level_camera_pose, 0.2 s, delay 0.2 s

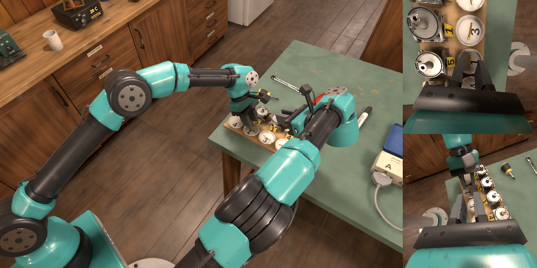R 206 666 547, -58 47 66, 75 0 66, 18. L 117 779 628, 34 87 -36, -72 0 -69, 25. Camera 1692, -7 80 59, 100 9 0
R551666387442547566575500566018 L529695407534587464428500431025

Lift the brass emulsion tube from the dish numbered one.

R552666387 L531700405534587464427500432014
